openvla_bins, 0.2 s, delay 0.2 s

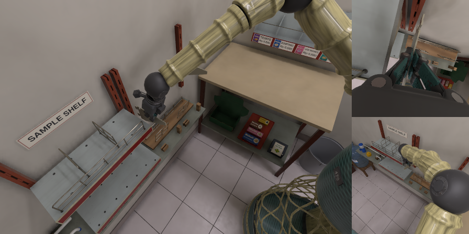R -112 -7 814, -21 43 88, 60 -65 47, 3. Base. Camera 951, -6 -62 -79

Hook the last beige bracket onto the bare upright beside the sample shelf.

128 128 128 128 128 128 0 128 128 128
